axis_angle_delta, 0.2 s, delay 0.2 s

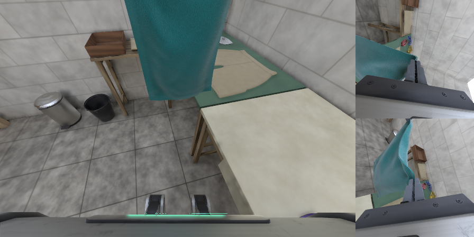R 514 -128 1294, 60 65 -47, 55 10 83, 3. L 510 118 1292, 93 0 -37, 37 -1 93, 3. Base. Head 0 52. Camera 116 0 1238, 62 0 -79, 0 -100 0

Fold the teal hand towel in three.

right position: -0.1 0.0 0.0; rotation: -0.58 -0.52 0.62 0.1; gripper: 0.2
left position: 0.0 0.0 0.0; rotation: -0.83 -0.43 0.36 0.1; gripper: 0.0
base: 11.4 0.0 0.0
